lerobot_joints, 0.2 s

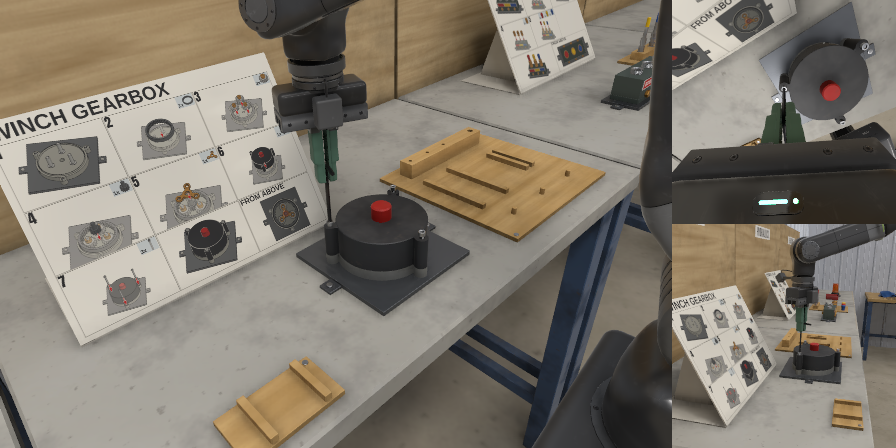R joints -13 26 85 1 70 -138, 521 41 152, -2 1 -100, -50 -87 0, 4. Torso joints 470. Camera 85 465 464, 59 -59 -55, -73 -68 -6
{"j1.pos": -12.7, "j2.pos": 25.8, "j3.pos": 84.9, "j4.pos": 1.0, "j5.pos": 70.0, "j6.pos": -137.8, "grip.pos": 4, "t1.pos": 470.2}

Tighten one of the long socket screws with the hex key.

{"j1.pos": -12.6, "j2.pos": 26.1, "j3.pos": 85.1, "j4.pos": 1.0, "j5.pos": 69.6, "j6.pos": -136.2, "grip.pos": 0, "t1.pos": 470.2}
